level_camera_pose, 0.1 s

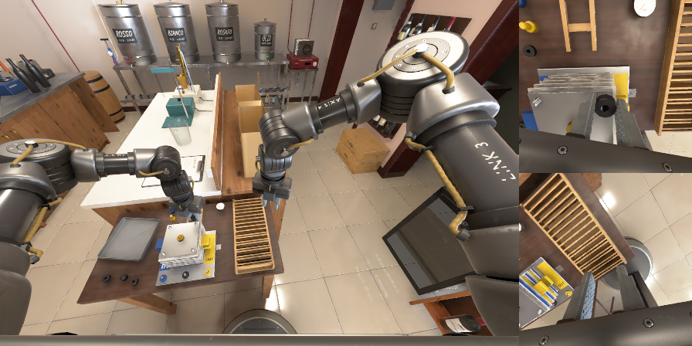R 38 493 334, 0 100 0, 97 0 -26, 30. L -260 619 356, 0 100 0, 99 0 -12, 25. Base. Head 0 46. Camera 1615, 0 72 70, 100 0 0
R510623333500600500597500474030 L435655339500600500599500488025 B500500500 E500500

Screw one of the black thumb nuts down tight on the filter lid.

R510623334500600500597500474030 L435656339500600500599500488000
